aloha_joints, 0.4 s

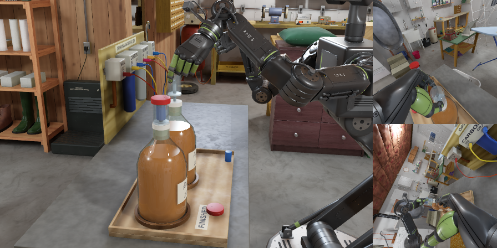R joints 44 22 1 119 -97 76 -82, 444 -86 411, -15 98 16, 93 19 -32, 96, tips 15 -12 123, 21 106 124, 4 106 125, -13 107 122, -28 104 102. L joints 91 36 -54 79 38 -105 91, 637 300 344, 37 -19 -91, -46 -89 0, 21, tips 15 -21 124, 15 -70 125, 6 -44 63, -10 -42 56, -22 -42 51. Torso joints 345. Camera 600 1366 585, 0 -94 -34, -100 -1 1
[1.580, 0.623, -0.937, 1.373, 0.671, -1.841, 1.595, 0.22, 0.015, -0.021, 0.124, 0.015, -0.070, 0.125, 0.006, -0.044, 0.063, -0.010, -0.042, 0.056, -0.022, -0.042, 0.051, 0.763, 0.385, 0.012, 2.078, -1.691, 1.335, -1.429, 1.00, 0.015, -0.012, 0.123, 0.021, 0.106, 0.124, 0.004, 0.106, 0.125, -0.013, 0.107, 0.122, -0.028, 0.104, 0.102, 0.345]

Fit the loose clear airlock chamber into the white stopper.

[1.567, 0.626, -0.937, 1.384, 0.668, -1.837, 1.603, 0.06, 0.016, -0.038, 0.120, 0.017, -0.053, 0.121, 0.006, -0.044, 0.063, -0.010, -0.042, 0.056, -0.021, -0.041, 0.052, 0.763, 0.385, 0.012, 2.078, -1.691, 1.335, -1.429, 1.00, 0.015, -0.012, 0.123, 0.021, 0.106, 0.124, 0.004, 0.106, 0.125, -0.013, 0.107, 0.122, -0.028, 0.104, 0.102, 0.345]
